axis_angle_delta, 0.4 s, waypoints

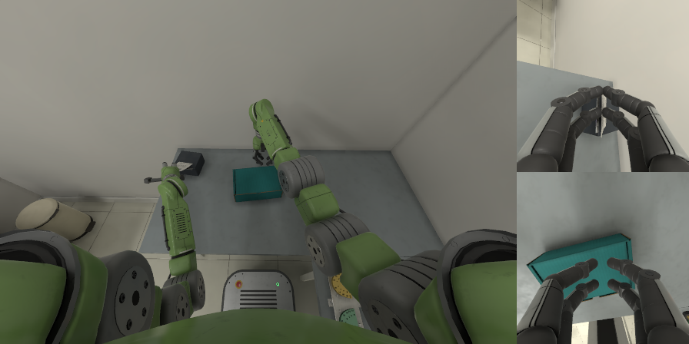R 619 -29 155, -10 -7 -99, -9 -99 8, 12, tips 18 -14 147, 18 14 147, -18 15 147, -18 -14 146. L 566 412 147, 71 48 -52, 63 -10 77, 0, tips 19 6 146, 18 -7 146, -18 -7 146, -18 6 146. Base. Head 0 55. Camera 106 2 797, 57 0 -82, 0 -100 0

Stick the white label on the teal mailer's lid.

right position: 0.8 -0.2 0.4; rotation: -0.01 0.09 1.00 6.5; gripper: 1.3; thumb: 0.0 -0.1 0.1; index: 0.0 0.0 0.0; middle: 0.0 0.0 0.0; ring: 0.0 -0.1 0.1
left position: -0.8 0.2 1.6; rotation: 0.09 -0.24 0.97 0.5; thumb: 0.0 -0.2 -0.1; index: 0.0 0.4 -0.2; middle: 0.0 0.4 -0.2; ring: 0.0 -0.5 -0.2
base: 0.1 0.0 0.0
